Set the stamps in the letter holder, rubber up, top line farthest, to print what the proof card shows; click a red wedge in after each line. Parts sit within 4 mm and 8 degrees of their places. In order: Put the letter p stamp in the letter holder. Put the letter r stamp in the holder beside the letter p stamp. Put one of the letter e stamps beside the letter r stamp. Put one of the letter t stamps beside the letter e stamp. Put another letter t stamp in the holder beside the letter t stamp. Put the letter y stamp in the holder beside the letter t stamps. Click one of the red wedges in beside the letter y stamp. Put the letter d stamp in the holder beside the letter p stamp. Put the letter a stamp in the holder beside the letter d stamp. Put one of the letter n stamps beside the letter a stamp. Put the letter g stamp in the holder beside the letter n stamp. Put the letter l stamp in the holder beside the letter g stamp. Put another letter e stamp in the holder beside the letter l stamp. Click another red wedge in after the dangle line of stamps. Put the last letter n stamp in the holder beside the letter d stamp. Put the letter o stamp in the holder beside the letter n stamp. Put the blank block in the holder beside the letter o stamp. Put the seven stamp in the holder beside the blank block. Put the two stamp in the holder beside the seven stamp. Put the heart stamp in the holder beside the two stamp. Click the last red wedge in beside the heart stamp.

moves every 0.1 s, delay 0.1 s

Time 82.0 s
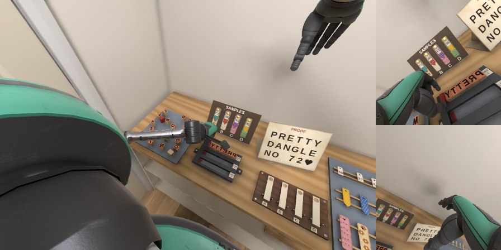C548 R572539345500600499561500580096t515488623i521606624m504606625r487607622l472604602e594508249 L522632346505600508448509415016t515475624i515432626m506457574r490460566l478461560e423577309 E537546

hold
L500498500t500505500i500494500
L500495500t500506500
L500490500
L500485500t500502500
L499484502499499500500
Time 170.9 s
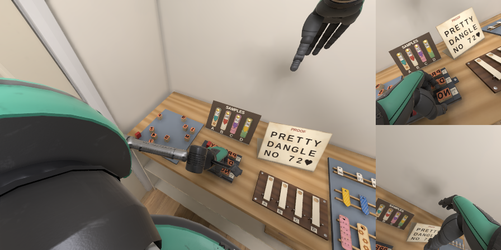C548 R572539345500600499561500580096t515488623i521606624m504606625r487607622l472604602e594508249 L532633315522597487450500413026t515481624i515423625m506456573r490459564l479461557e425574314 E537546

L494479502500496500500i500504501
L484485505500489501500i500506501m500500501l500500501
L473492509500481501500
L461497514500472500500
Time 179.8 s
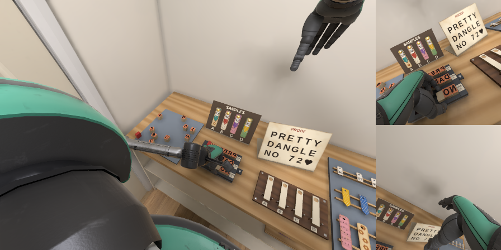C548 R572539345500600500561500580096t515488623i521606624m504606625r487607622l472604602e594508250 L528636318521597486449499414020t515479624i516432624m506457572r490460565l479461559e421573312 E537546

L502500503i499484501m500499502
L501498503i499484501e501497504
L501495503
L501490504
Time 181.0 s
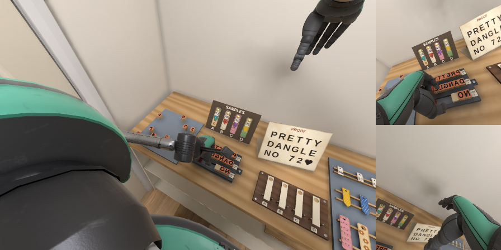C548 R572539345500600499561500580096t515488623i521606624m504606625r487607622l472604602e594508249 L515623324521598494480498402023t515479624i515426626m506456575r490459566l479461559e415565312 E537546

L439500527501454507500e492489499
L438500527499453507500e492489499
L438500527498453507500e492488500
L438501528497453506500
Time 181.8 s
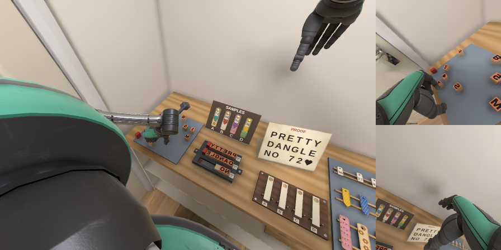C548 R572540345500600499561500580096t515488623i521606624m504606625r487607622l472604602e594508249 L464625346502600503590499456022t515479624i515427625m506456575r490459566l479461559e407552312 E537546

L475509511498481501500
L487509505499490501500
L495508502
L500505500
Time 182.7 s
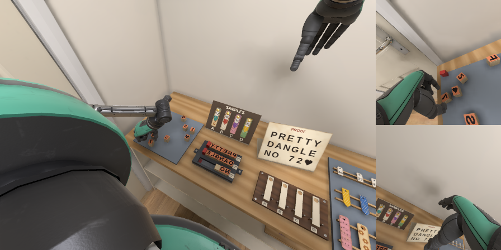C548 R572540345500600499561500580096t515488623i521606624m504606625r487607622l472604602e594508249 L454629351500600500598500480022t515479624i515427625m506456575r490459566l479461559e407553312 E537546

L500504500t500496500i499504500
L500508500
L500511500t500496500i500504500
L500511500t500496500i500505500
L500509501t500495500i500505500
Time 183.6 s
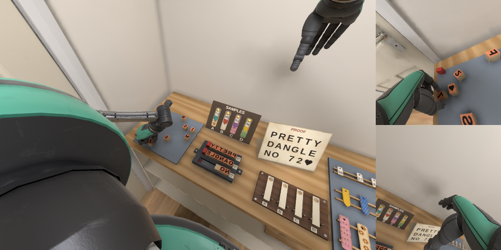C548 R572540345500600499561500580096t515488623i521606624m504606625r487607622l472604602e594508249 L454636351500600500598500480009t515470625i515436625m506456575r490459566l479461559e408557311 E537546

Lt501495498i501505498m500500499
Lt501489497i501510497m500500497r500500497l500500498
Lt501485496i502513496l501500497
L500497499m500500497r500500497
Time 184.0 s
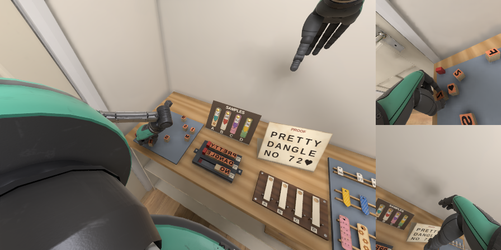C548 R572540345500600499561500580096t515488623i521606624m504606625r487607622l472604602e594508249 L454636351500600500598500480007t515469624i515438625m506456573r490459565l479461559e408558311 E537546

L500492499t501486496i502514495m500500497r500500497l501499497
L500485500m500500497
L500479500m500500497r499500497l500500498
L502476499500502500500i502513496m500500497r499500497l500500498
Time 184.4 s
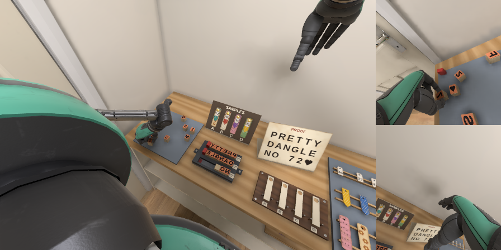C548 R572540345500600499561500580096t515488623i521606624m504606625r487607622l472604602e594508249 L454633351500600500598500480006t515468624i515439625m506456570r491459561l479460555e408556312 E537546

L505478498500505500500
L514486497500512500500m500500497r500499498l500499498
L524493496500521500500
L535497494500531500500t502486496m500500497r500499498
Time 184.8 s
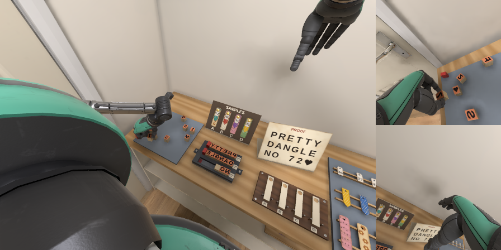C548 R572540345500600499561500580096t515488623i521606624m504606625r487607622l472604602e594508249 L457624350500600500596500471006t515468624i515438625m506456566r490459558l479460553e407551313 E537546

L543500491500538500500r500499499l500499499
L547501490500541500500
L547502490501542500500
L542507492501538500500m500499499r500499499e507508503
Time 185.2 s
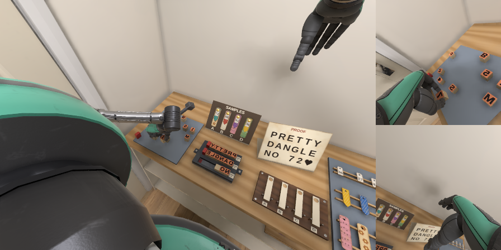C548 R572540345500600499561500580096t515488623i521606624m504606625r487607622l472604602e594508249 L477624347500600500562500422006t515468624i515438625m506456563r490458557l478458551e411558313 E537546

L535512493500532500500
L524516495500522499500
L514519497500512499500
L506517499500505499500
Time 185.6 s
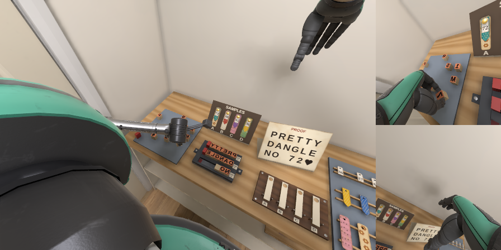C548 R572539345500600499561500580096t515488623i521606624m504606625r487607622l472604602e594508249 L490629344499600500526500403007t515468624i515438625m506455563r490457556l478458551e413562313 E537546

L501512500
L499507499
L499503500500500500500
hold
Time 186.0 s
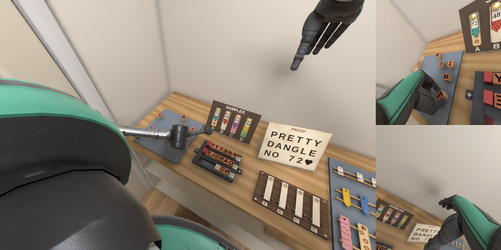C548 R572539345500600499561500580096t515488623i521606624m504606625r487607622l472604602e594508249 L490634344500600500524500403007t515468624i515438625m506455563r490457556l478458551e414564312 E537546

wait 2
L500500500
L500502499
L500504499
L500504500
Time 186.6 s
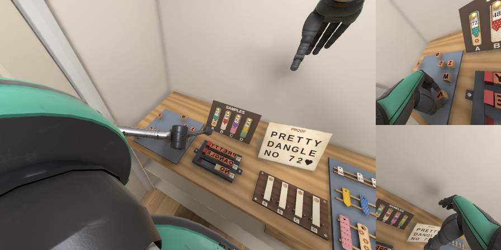C548 R572539345500600499561500580096t515488623i521606624m504606625r487607622l472604602e594508249 L490634344500600500523500403007t515468624i515438625m506455563r490457556l478458551e414564312 E537546

L500503500
L500502500
L500502500
L500502500
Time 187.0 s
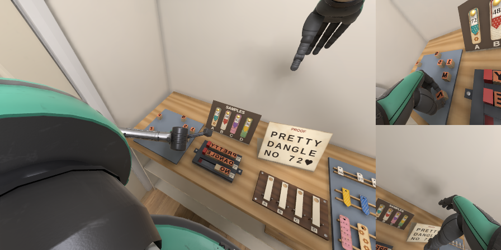C548 R572539345500600499561500580096t515488623i521606624m504606625r487607622l472604602e594508249 L490636344500600500523500403007t515468624i515438625m506455563r490457556l478458551e414564312 E537546

L500502500
L500500500
hold
hold
hold
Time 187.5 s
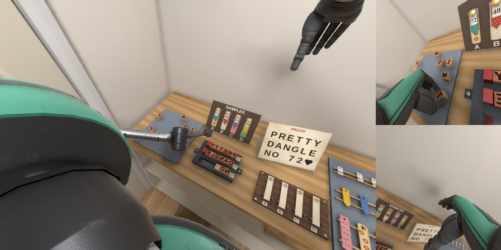C548 R572539345500600499561500580096t515488623i521606624m504606625r487607622l472604602e594508249 L490636344500600500523500403007t515468624i515438625m506455563r490457556l478458551e414565312 E537546

hold
L500500500
Lt500493498i501507498
Lt499500500i500501500
L500501500t500501500i500499500
Lt500501500i500498500
Lt501502500i500498500
L500499500t501502500i500497500
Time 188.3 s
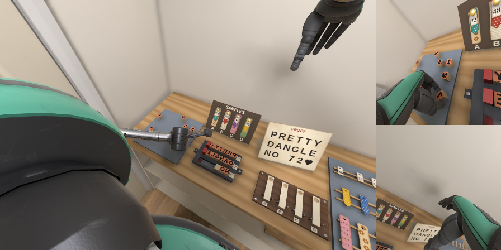C548 R572539345500600499561500580096t515488623i521606624m504606625r487607622l472604602e594508249 L490636344500600500523500403010t515470624i515436626m506455563r490457556l478458551e414565312 E537546

Lt500508500i500492500m500501504r500500503l501502502
L500497500t500509500i500491500r500501504l501503503
L500496499m500502507r500502507l500502505
L500494499t500504500m500501507
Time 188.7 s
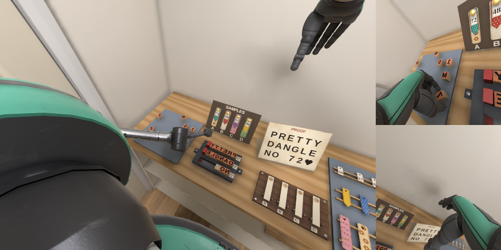C548 R572539345500600499561500580096t515488623i521606624m504606625r487607622l472604602e594508249 L490636344500600500523500403020t515477624i515429626m506456566r490458558l479460553e414565312 E537546

L500489500m500500506r500500503l500501503
L500482500r500500502l501500502
L501478501500501500500m500500502r500500502l501500502
L504477505500503500500
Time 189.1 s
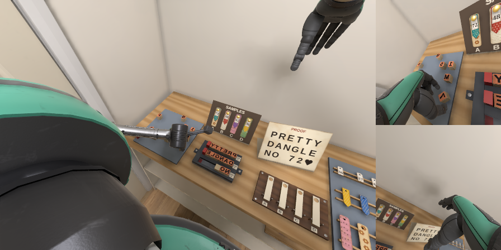C548 R572539345500600499561500580096t515488623i521606624m504606625r487607622l472604602e594508249 L490631344500600500524500403025t515481624i515426626m506456573r490459564l479462557e413563313 E537546

L509482515500509500500r500500502l500500501
L518490529500518500500l500500501
L523496539500528500500
L525499542500538500500
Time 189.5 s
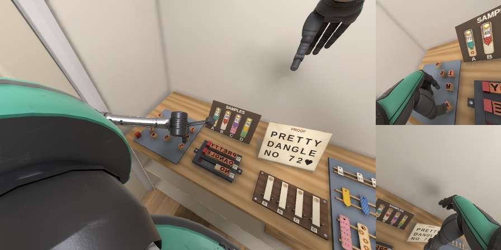C548 R572539345500600499561500580096t515488623i521606624m504606625r487607622l472604602e594508249 L495624351500600500509500400025t515481624i515426626m506457574r490459566l479461559e413559315 E537546

L520499534500544500500
L511499519500547500500
L499499499500547499500
L488500481500546499500
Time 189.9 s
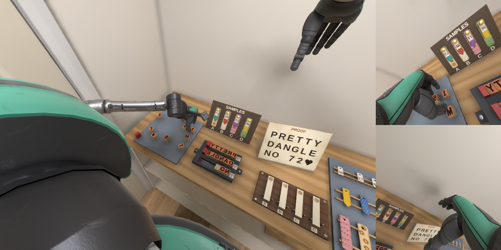C548 R572539345500600499561500580096t515488623i521606624m504606625r487607622l472604602e594508249 L503624364499600499450499413025t515481624i515426626m506457574r490459566l479461559e412553317 E537546

L480502467500542499500
L475506458500537499500
L476508459500530499500
L482510470500519499500
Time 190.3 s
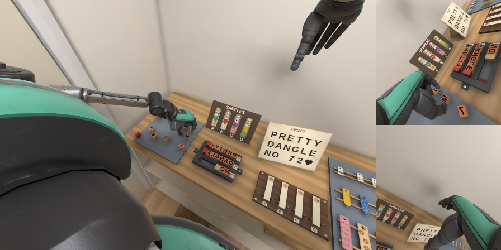C548 R572539345500600499561500580096t515488623i521606624m504606625r487607622l472604602e594508249 L496625352499600500409499458025t515481624i515426626m506457574r490459566l479461559e405537314 E537546

L490511482499510500500
L495510491
L499506497
L500503499
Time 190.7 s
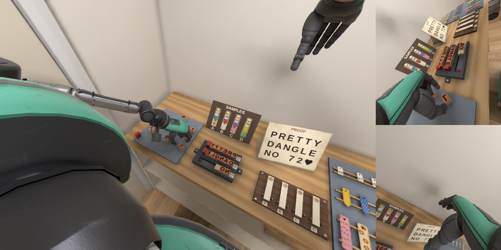C548 R572539345500600499561500580096t515488623i521606624m504606625r487607622l472604602e594508249 L491629344500600500403500476025t515481624i515426626m506457574r490459566l479461559e403532313 E537546

hold
hold
hold
hold
L500504500500501500500t500495500i500506500
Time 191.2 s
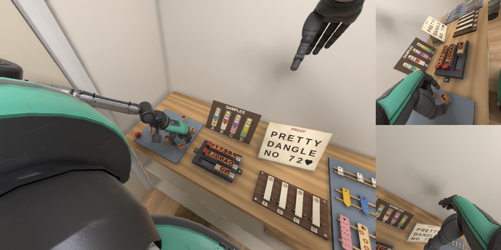C548 R572539345500600499561500580096t515488623i521606624m504606625r487607622l472604602e594508249 L491629344500600500403500476025t515481624i515426626m506457574r490459566l479461559e403533313 E537546

L499508501
L499510501t500495500i500506500
L499510501t500496500i500506500
L500509500t500496500i500506500
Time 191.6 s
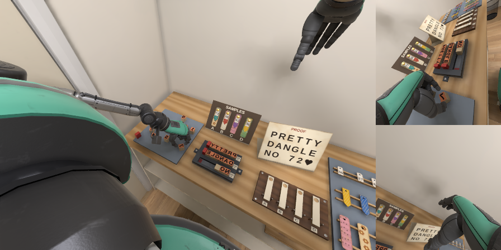C548 R572539345500600499561500580096t515488623i521606624m504606625r487607622l472604602e594508249 L491632344500600500403500477017t515476624i515432626m507457574r490459566l479461559e404535313 E537546

L500507500t499496500i500506500
L499504500t499495500i500507500
L499503500t500497499i500505498
Lt501492498i501509497m500500498r500500498l500499499
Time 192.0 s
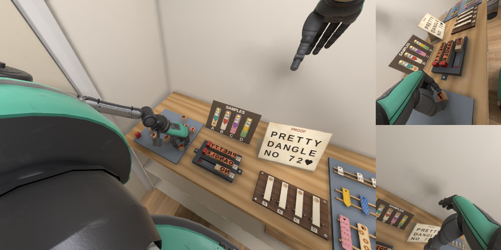C548 R572539345500600499561500580096t515488623i521606624m504606625r487607622l472604602e594508249 L491635344500600500403500477011t515473625i515437626m507457574r490459566l479461559e404537314 E537546

Lt502486496i502513495m500500497r500500497l501500497
Lt502484496i502513496m500500497l501500497
Lt502484496i502514496m500500497r500500497l501500497
L501497499m500500497r500500497
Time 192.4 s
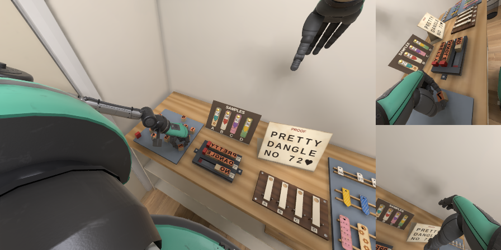C548 R572539345500600499561500580096t515488623i521606624m504606625r487607622l472604602e594508249 L490636344500600500403500477010t515473624i515439625m507457572r490459564l479461557e404538314 E537546

L501493499m500500497l500500498
L500485500i503515495m500500497r500500497l500500498
L500478500
L503476498500498500500m500500497r499500497l500499498
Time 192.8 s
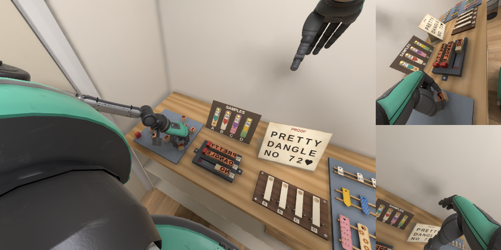C548 R572539345500600499561500580096t515488623i521606624m504606625r487607622l472604602e594508249 L490633344500600500403500477010t515472624i515438626m507456568r491460560l479461554e404535313 E537546

L507478496499496500500
L515486490498490501500m500500497r500499498
L522494485497485502500m500499498l500499499
L530498481496479503500
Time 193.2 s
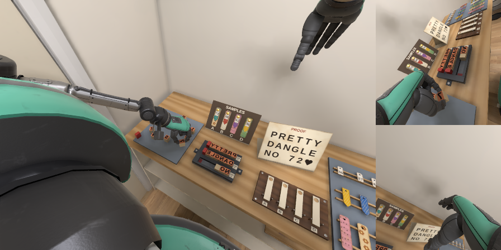C548 R572539345500600499561500580096t515488623i521606624m504606625r487607622l472604602e594508249 L494624342499600498405498470010t515472624i516439626m507456565r490459558l479460552e403531313 E537546

L538500477495471505500t502485496m500499499r500499499l500499499
L544501474496466506500e530566511
L546504474497467507500
L543507475497472506500r499499499l500499500
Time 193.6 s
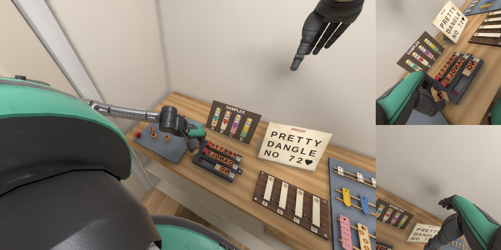C548 R572539345500600499561500580096t515488623i521606624m504606625r487607622l472604602e594508249 L509624332494599490424489436010t515472624i516439626m507455563r490458557l478459551e410550316 E537546

L532511480498480505500
L520512486499489503500
L509511493
L503508497500499500500
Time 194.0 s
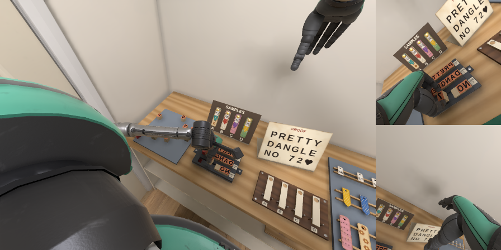C548 R572539345500600499561500580096t515488623i521606624m504606625r487607622l472604602e594508249 L522628323491599485448483416010t515472624i516439626m507455563r490457556l478458551e427573316 E537546

hold
L500501499t503485496i501514495
hold
hold
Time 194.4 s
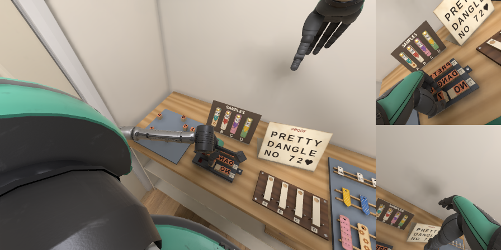C548 R572539345500600499561500580096t515488623i521606624m504606625r487607622l472604602e594508249 L523630322491599485449483416011t516472625i516439626m507455563r490457556l478458551e429574316 E537546

L500500500
hold
hold
hold
L501501499500502501500
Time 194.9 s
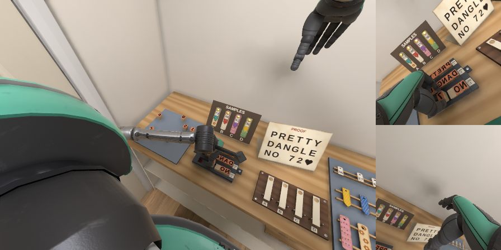C548 R572539345500600499561500580096t515488623i521606624m504606625r487607622l472604602e594508249 L523630322491598485449483416011t517472625i515439626m507455563r490457556l478458551e429574316 E537546

L501503499500504502500
L501504499501503501500
L501505499
L501505499
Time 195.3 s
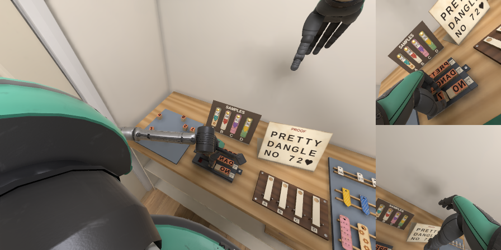C548 R572539345500600499561500580096t515488623i521606624m504606625r487607622l472604602e594508249 L524632322489598486446483418011t517472625i515439626m507455563r490457556l478458551e430575316 E537546

L502503501501500499500t500484495
L502502500503500498500
L500503497506500496500
L499504496508500495500
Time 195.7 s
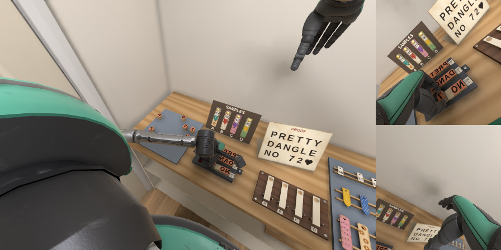C548 R572539345500600499561500580096t515488623i521606624m504606625r487607622l472604602e594508249 L524633322491599489445486417011t516472624i515439626m507455563r490457556l478458551e430575315 E537546

L499505496509500495500
L500504496507500495500
L500502497504500497500
hold
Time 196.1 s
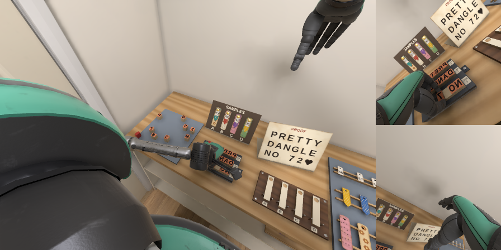C548 R572539345500600499561500580096t515488623i521606624m504606625r487607622l472604602e594508249 L524635321498600501445500417010t516472624i515438626m507455563r490457556l478458551e427576312 E537546

hold
L500500500t501488497i502513496
L500501500t500495499i501505499
Lt500501500i500499500
Lt500501500
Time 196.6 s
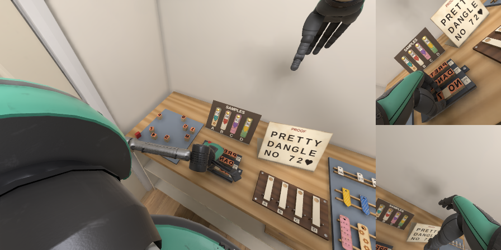C548 R572539345500600499561500580096t515488623i521606624m504606625r487607622l472604602e594508249 L524635321499600501445500417011t516473624i515438626m507455563r490457556l478458551e427577312 E537546

Lt500501500i500498500
L499499499t500502500i500498500
L499498499t500504500i499495500m500500501r500500501
L499497499t500509500i500490500m500500502r500502503l500500503
L500496499t500506500m500501507r500502506l501502505
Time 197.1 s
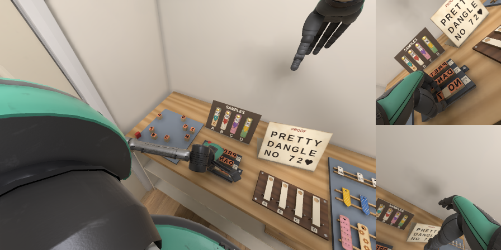C548 R572539345500600499561500580096t515488623i521606624m504606625r487607622l472604602e594508249 L524635320498600501445500417016t516476624i515434626m507455563r490457556l478458551e426576312 E537546

L500493499t500502500i500492500r500500504l501503506
L500486500i500494500m499500506r500500503l500501503
L499480501i500495499m499500505r500500502l500500502
L498478501i500499500r500500502l500500502
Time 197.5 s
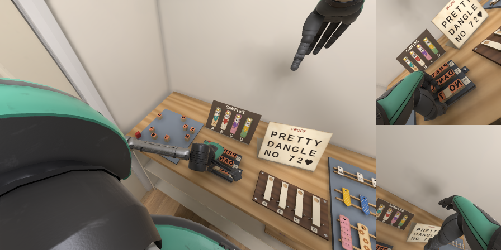C548 R572539345500600499561500580096t515488623i521606624m504606625r487607622l472604602e594508249 L524632320499600501445500417025t516481624i515425626m507456570r490459562l478460557e426576313 E537546

L494480504500499500500i500501500r500500502
L485487510499497499500i500502500r500500502
L474493518498495498500e474470504
L462498526498492497500l501500501e465455503
